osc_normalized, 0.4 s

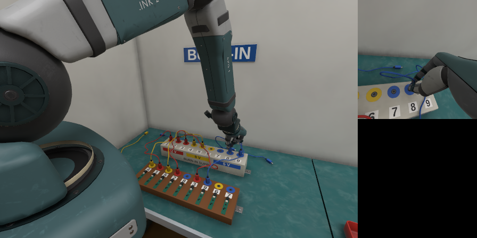R 656 71 104, 11 31 -95, 94 -33 0, 0, tips 15 36 125, 16 55 127, 6 43 74. Base. Camera 62 -236 508, 64 66 -39, 70 -71 -6

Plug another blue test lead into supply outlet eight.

[0.000, 0.000, 0.000, 0.000, 0.000, 0.000, 1.00, 0.007, 0.044, -0.018, 0.011, -0.052, -0.021, 0.000, 0.001, -0.019, 0.000, 0.000, 0.000]
